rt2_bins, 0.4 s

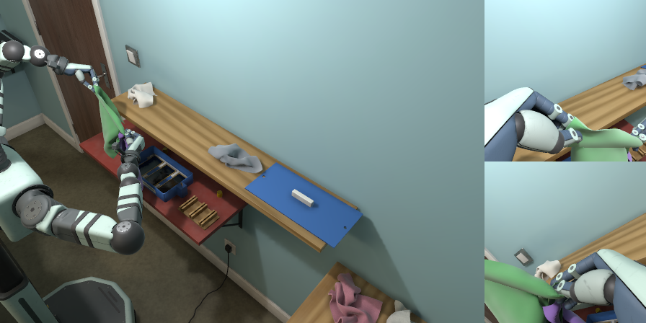R 455 -68 1211, 6 100 -2, 100 -6 -1, 0, tips 14 43 103, 20 47 107, 4 36 104, -10 38 103. L 446 64 1350, 7 -61 -79, -99 2 -10, 0, tips 12 -31 105, 18 -41 105, 3 -39 106, -11 -39 102. Base. Camera -49 -1132 2116, 53 50 -69, 69 -72 1

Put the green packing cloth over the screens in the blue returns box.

0 127 146 119 128 128 128 255 128 128 128 128 128 128 128 128 128 128 128 128 128 129 128 165 127 136 255 128 128 128 128 128 128 128 128 128 128 128 128 128 128 128
